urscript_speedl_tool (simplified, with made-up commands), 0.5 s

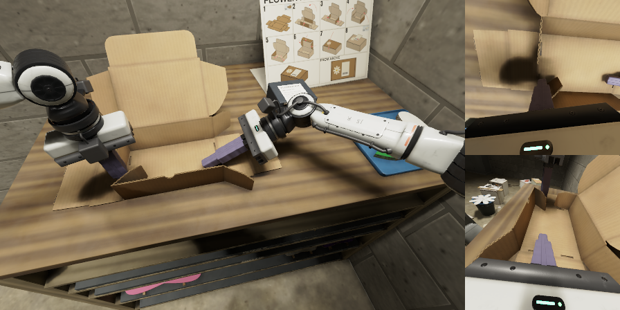R -62 425 331, -85 48 -20, -24 -2 97, 0. L -246 412 271, 4 100 1, 90 -4 43, 0. Base. Head -3 50. Camera 1264, 0 76 64, 100 0 0

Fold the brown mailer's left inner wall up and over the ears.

right: speedl(in_tool([0.000, 0.000, 0.000, 0.00, 0.00, 0.00]), a=5)
right: rq_move(255)
left: speedl(in_tool([0.003, -0.012, -0.023, 0.08, 0.01, 0.13]), a=5)
left: rq_move(255)
set_base([0.000, 0.000, 0.000])
set_head([0.00, 0.00])
